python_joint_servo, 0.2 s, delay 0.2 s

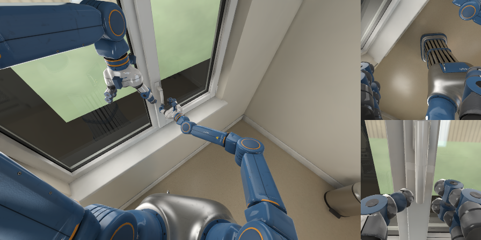R joints 22 105 58 73 121 24 -135, 656 168 1181, 71 70 0, 70 -71 -2, 25, tips 0 -21 113, 16 26 117, -15 26 118. L joints -6 4 4 101 -20 79 104, 393 216 1477, 0 0 -100, 0 -100 0, 115, tips 0 72 116, 15 -71 117, -15 -71 117. Torso joints 477. Camera 56 9 1805, 62 7 -78, 12 -99 0
right.servo_j([0.386, 1.825, 1.010, 1.281, 2.108, 0.425, -2.352])
right.gripper.move(0.025)
right.move_thumb(0.000, -0.021, 0.113)
right.move_index(0.016, 0.026, 0.117)
right.move_middle(-0.015, 0.026, 0.118)
left.servo_j([-0.100, 0.076, 0.067, 1.767, -0.357, 1.373, 1.821])
left.gripper.move(0.115)
left.move_thumb(0.000, 0.072, 0.116)
left.move_index(0.015, -0.071, 0.117)
left.move_middle(-0.015, -0.071, 0.117)
torso.move(0.477)

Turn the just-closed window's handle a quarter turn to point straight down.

right.servo_j([0.542, 1.682, 0.894, 1.611, 2.243, 0.561, -2.463])
right.gripper.move(0.050)
right.move_thumb(0.000, -0.037, 0.116)
right.move_index(0.015, 0.036, 0.117)
right.move_middle(-0.015, 0.036, 0.118)
left.servo_j([-0.099, 0.075, 0.066, 1.768, -0.357, 1.371, 1.820])
